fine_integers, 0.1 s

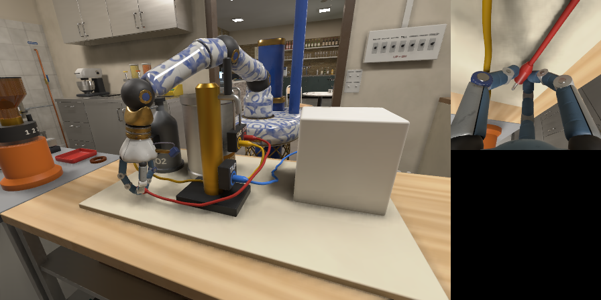R 703 -135 827, 9 -13 -99, 100 1 9, 10, tips 0 -19 147, 6 8 144, -5 8 144. Base. Camera 1049 306 1114, -84 -42 -34, -43 90 -4
70255,-13529,82725,20980,21161,-418,972,0,-1911,14740,601,800,14395,-523,789,14414,0,0,0

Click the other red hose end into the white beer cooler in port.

70692,-13142,83994,21120,21108,-333,765,0,530,13453,-1219,-773,12830,1432,-806,12831,4,3,0
